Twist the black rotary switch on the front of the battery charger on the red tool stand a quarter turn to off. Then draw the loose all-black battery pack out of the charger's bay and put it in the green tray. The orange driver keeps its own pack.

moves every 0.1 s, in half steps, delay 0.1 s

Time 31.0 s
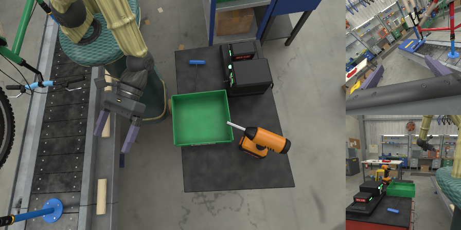C570 R439622270460523412416529546110e444545364

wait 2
R500504502500502498500
R498512504502504494500
R498520506502508488500
R498528510504510484500
R498536514504514480500
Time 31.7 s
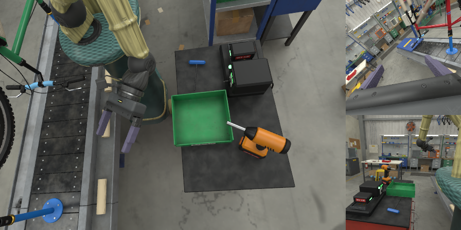C570 R439626271457528414421535551110e444546363

R496544516504516478500
R498552520505520474500
R500558524505524470500e506512480
R501566530505528466500
R503572536507532464500
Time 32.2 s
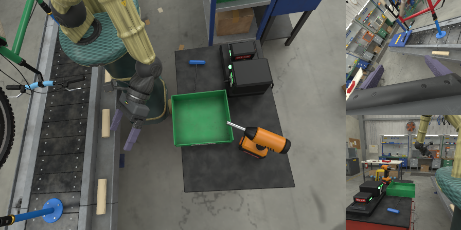C570 R439641277450544425445551566110e447550359

R507578544507536462500
R511582550507540460500e507522474
R515586556507544458500e503522470
R519588564509550458500e505524468
R525588569509554458500e507526468
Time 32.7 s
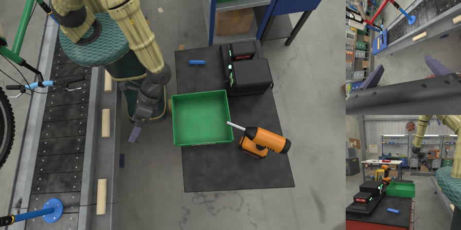C570 R442664291446568450497558581110e450556352

R534586575509560458500e505528468
R542584581509564460500e503528466
R548578583509566462500
R554572587511570464500
R564566589513576466500
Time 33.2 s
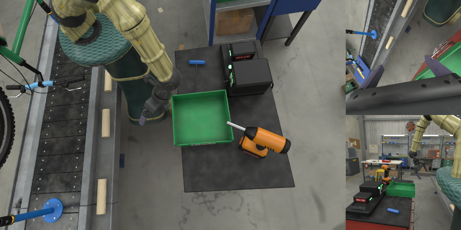C570 R455687314456589487564541565110e452565343

R570556587515578470500
R576546584517580474500e491534458
R580536580520580478500e489534458
R586526576522582482500e489534460
R587518568522580486500e489532462
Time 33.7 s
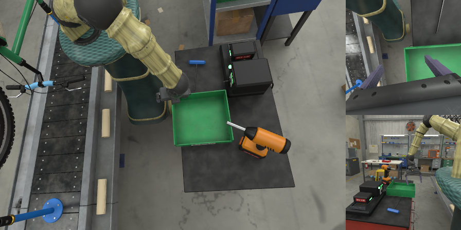C570 R476699336483595526599517503110e451574334

R589508560524580490500
R589500550528578491500
R587494540528576493500
R583488532530572497500
R581484524530568499500
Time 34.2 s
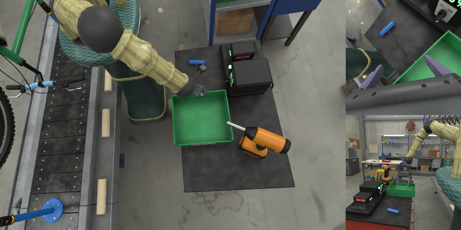C570 R500699349517586548577519439110e449582326

R574480514530564501500
R568478509530560503500
R560478503530554503500
R556478499530550503500
R548480495526544503500
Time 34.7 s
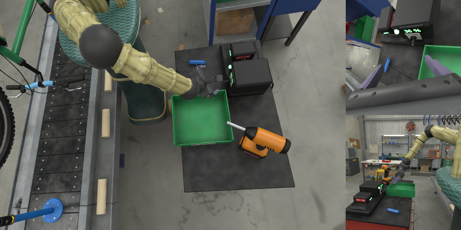C570 R518693351543572554535542416110e446589320

R542482493524540504500
R534482495522534502500
R526484497518526502500
R524488496514520502500
R518492496512514502500
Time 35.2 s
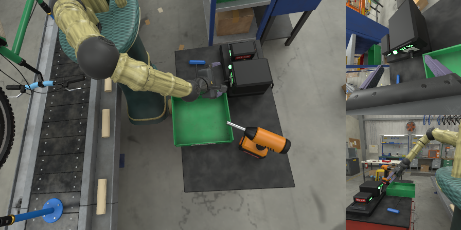C570 R527689349557564552508559419110e443592316

R510494500508508502500
R504496500502504500500
R500498496
R498500494
hold
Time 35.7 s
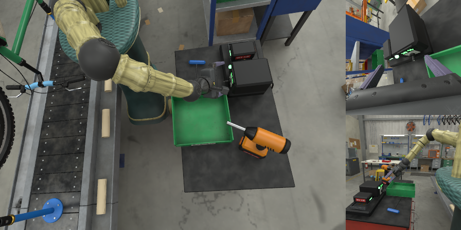C570 R529689349559562552505561421110e443593316

R500500500500500500500
R500506500502500500460
R502518504502500500460
R504526506502502500460
R504528508504502500460
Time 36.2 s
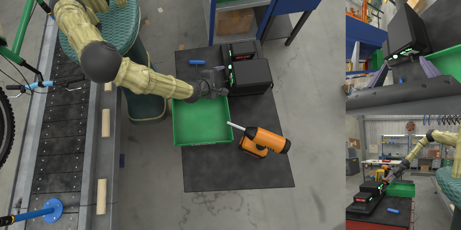C570 R529692349559561553504562422066e443597315

R502532508504500500460
R504536508504500500479
R506542512504500500500
R508550514504502500500
R510550514504502500500
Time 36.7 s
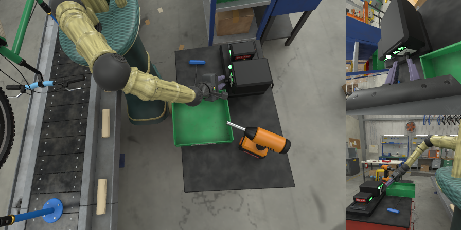C570 R531703352559559555504566425024e446608314

R512540516504500500500
R514528518
R516520516
R512514512
hold
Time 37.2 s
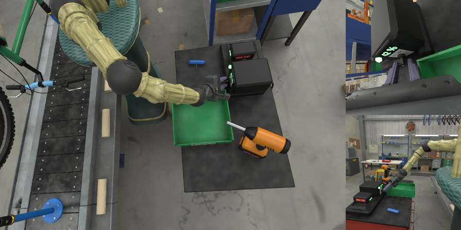C570 R535711356559558556504567426024e450617316

hold
hold
R500498500500502500476
hold
hold
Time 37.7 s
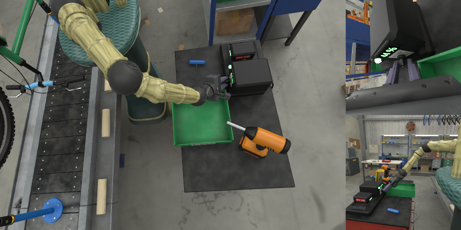C570 R535711356560558555503567426011e450617316

hold
R500502498496498500500
R500502498488498500500
R500502498476500498500
R500502498468500499500
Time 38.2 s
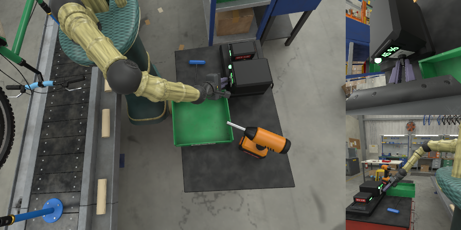C570 R535711356560563550503560420011e449615316

R500502498464500499500
R500504496464500499500
R500504496464500499500
R500504496464500499500
R500504496464500499500e506506504
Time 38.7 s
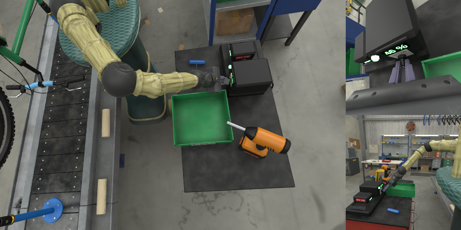C570 R535711356561575526504529404011e446616313

R500502496464500499500
R500504496464500499500
R500504496464500501500
R500504496464500501500
R500504496464500501500
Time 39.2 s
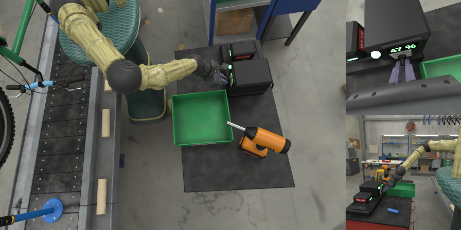C570 R535711356562578499505495400011e451616318

R500504496464500499500
R500504496462500499500
R500504496464500501500
R500504494464502501500
R500504494464502501500
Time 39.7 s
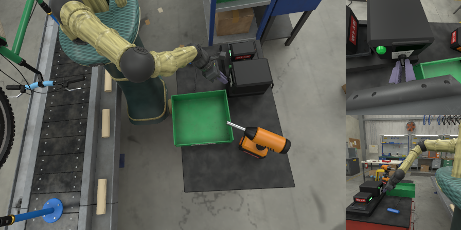C570 R535711355564572472504461408011e461615327

R500504494464502501500
R500504494464502501500
R500504494464502501500
R500504494468502501500
R500504494476502500500
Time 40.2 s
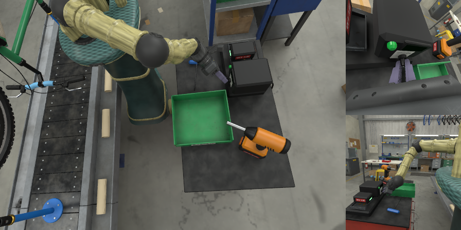C570 R535711355565558451504433426011e471618339

R500504494486502500500
R500504494494502502500
hold
hold
R500502498498502500516
R496498502500500500518
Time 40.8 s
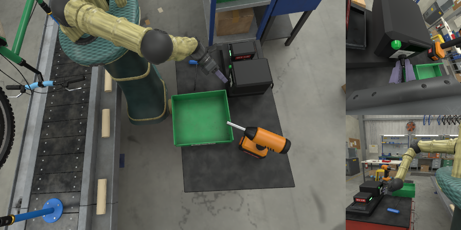C570 R535711355565555447503429430017e472619342

R482488510
R468476523502500500508
R463468539510498498500
R469466549520498494508
R485470548528496491500
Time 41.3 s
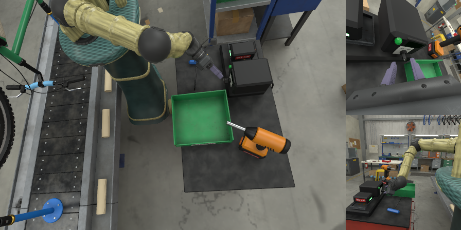C570 R527704363567557453502435424045e471614340

R501478546532496493509
R509478544534496493500
R511480544534494491508
R511480542534494489500
R511480544534494491511
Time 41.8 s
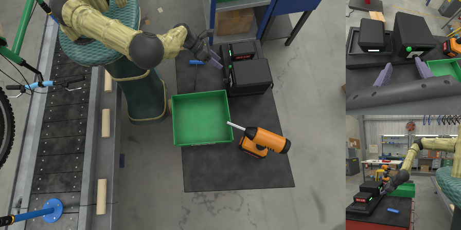C570 R529698375573563475502461408062e465613332

R515482546534494491500
R523484548534494491515
R535490549534496491500
R543496549532496491508
R541500541526496493500
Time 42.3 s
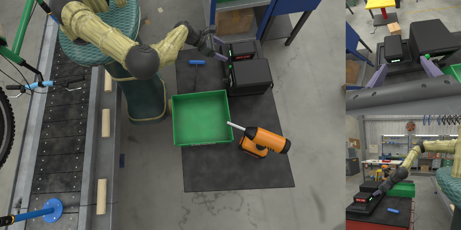C570 R537695388579561498504492400096e462620328

R531500529518496496500
R516500516
hold
R498500502
hold
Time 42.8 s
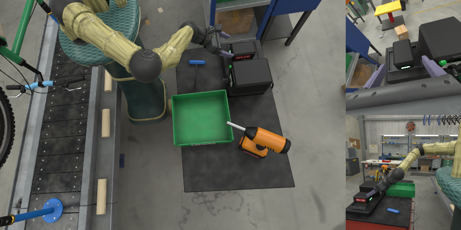C570 R541695392580560504506499400096e463623329

R502502500
R516512500
R532524501
R548536503502502500500
R556542503
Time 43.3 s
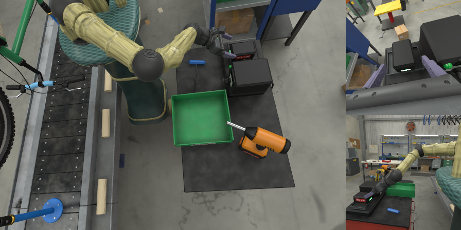C570 R548700393580560504505500400096e465627332

R554540503
R548534503
R538528501
R528520501
R514510500
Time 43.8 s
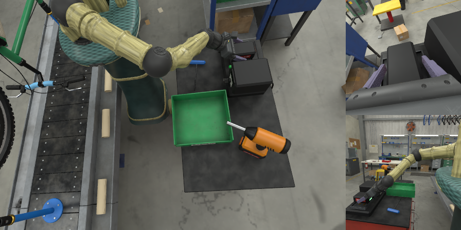C570 R560710393580560504505500400096e469634339

hold
hold
R500498500500500500460
R500498500500500500460
R500498502500500500460
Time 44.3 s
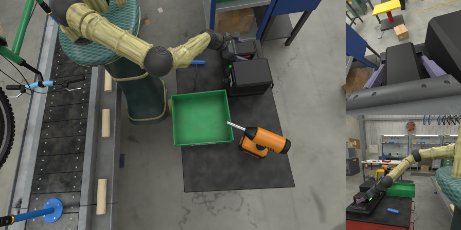C570 R560710393580560504505500400073e470635339

R500500500500500500460
R500496500500500500490
R500484500500500500490
R500466500500500500490
R500442500
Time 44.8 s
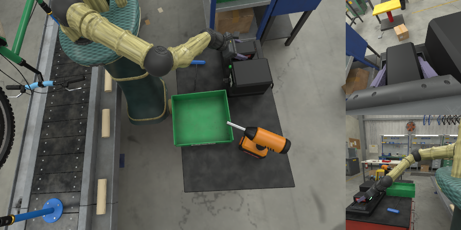C570 R560707393580560504505500400072e470632339

R498426502
R498418502
R498420500500500498500
R500438500
R500458500
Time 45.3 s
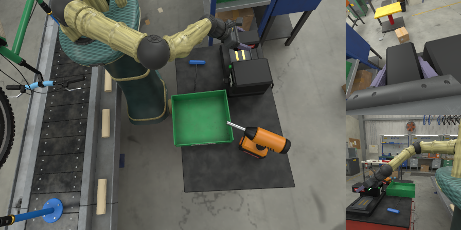C570 R560688393580560504505500400072e469617337

R500478500
R498490500
R498496500
hold
R498496498
R488496482
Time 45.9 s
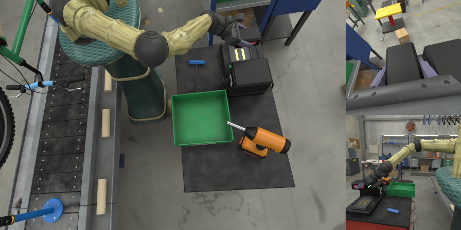C570 R560686393580560504505500400072e469615337

R477496462e477490470
R465496439e463488455
R454496421e447488439
R448498413
R446496411
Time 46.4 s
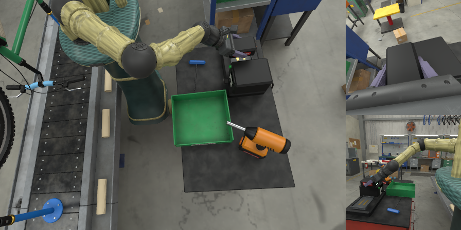C570 R549686373580560504505500400072e457612323

R448496411
R448498411
R446498411
R446498409
R448496409
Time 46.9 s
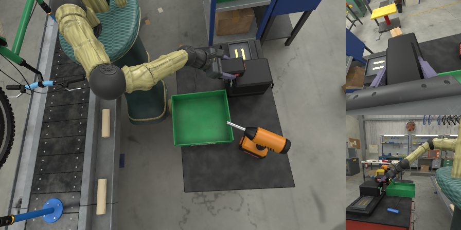C570 R536686351580560504505501400072e436610308

R448496411498500500500
R448500411
R448504413
R450514417
R454528421
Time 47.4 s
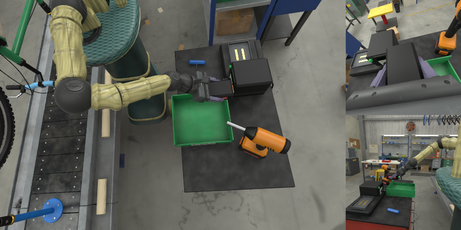C570 R522687327580560504505500400072e415609299

R463548437
R473564455
R483576474
R494580490
R498580498
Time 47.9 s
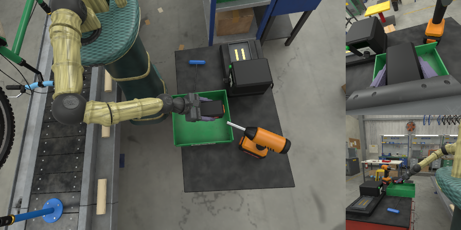C570 R516706316580560504505500400072e407626297

R498574500e502572508
R496558502e500556508
R498540502e502544508
R498528500e500530506
R498522500e498522504
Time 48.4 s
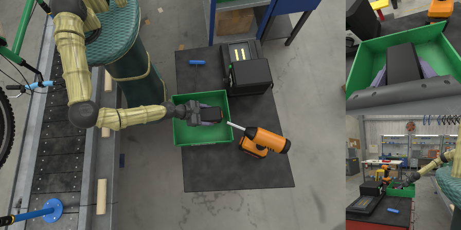C570 R516721316580560504505500400072e407641299

R498512500e498512502
hold
hold
R500506502498500500524
hold
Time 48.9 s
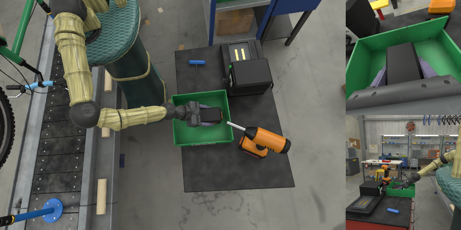C570 R516722316580560504505501400076e407642299

hold
R500500500
R498496500
R494474500
R490448500
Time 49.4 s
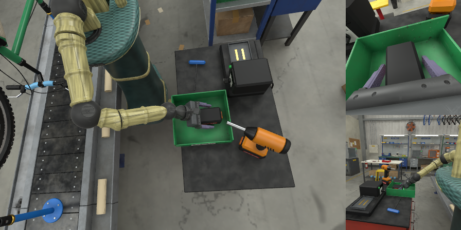C570 R515719316580560504505500400096e406640299

R482424498
R472406499
R462402499
R456408499
R462428499
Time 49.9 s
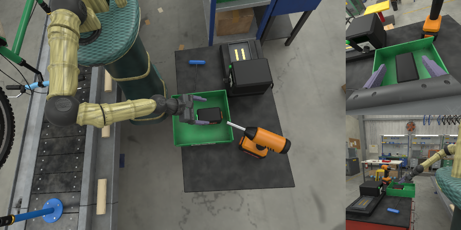C570 R506695316580560503504500400096e398618296

R474450499
R488476500
hold
hold
hold
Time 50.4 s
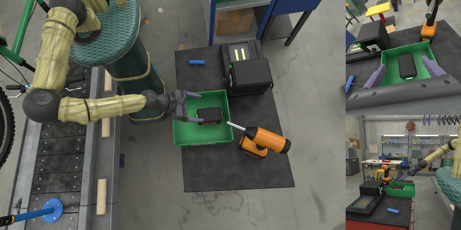C570 R503691316580560504505500400096e394611296

hold
hold
hold
hold
hold
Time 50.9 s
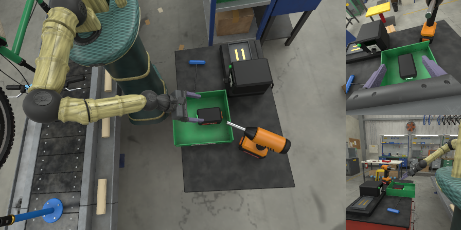C570 R503691316580560504505500400096e394611296

hold
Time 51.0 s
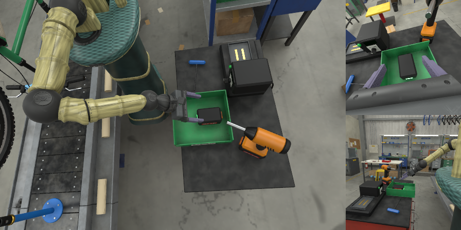C570 R503691316580560504505500400096e394611296

hold
hold
hold
hold
hold
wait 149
done
